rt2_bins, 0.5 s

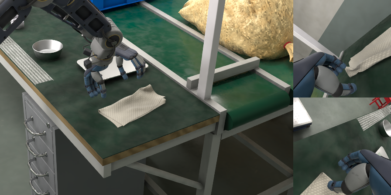R 729 23 805, 8 -37 -93, -14 91 -38, 39, tips 13 13 104, 18 66 105, 3 65 105, -11 65 102. L 888 70 803, 15 -35 -93, -46 80 -38, 40, tips 12 -13 104, 18 -66 105, 3 -65 105, -11 -65 102. Camera 72 -1100 1611, 51 68 -53, 82 -57 6

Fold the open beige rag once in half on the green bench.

0 128 113 161 152 125 65 130 128 128 128 128 128 128 128 128 128 128 128 128 108 147 161 149 139 144 130 128 128 128 128 128 128 128 128 128 128 128 128
